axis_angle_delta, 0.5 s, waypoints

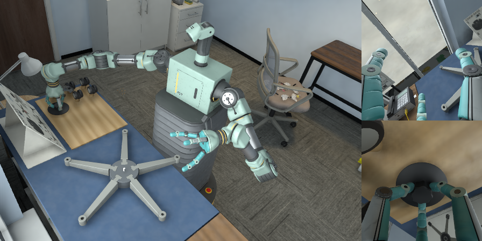R 456 -636 32, 0 0 -100, 97 26 0, 35, tips 0 -25 146, 22 14 146, -21 13 146. L 477 248 367, 88 -47 -8, -47 -88 -4, 142, tips 0 82 147, 71 -41 147, -71 -41 147. Base. Camera 1128 633 1172, -64 -40 -66, -62 78 12

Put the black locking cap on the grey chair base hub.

right position: 0.6 4.6 6.2; rotation: 0.01 0.01 1.00 8.6; gripper: 2.0; thumb: 0.0 2.5 -1.3; index: -3.1 -1.9 -2.0; middle: 2.9 -2.0 -2.0
left position: 0.0 0.0 0.0; rotation: -0.97 0.24 -0.02 0.1; middle: 0.0 0.0 0.0
base: 0.0 0.0 0.0
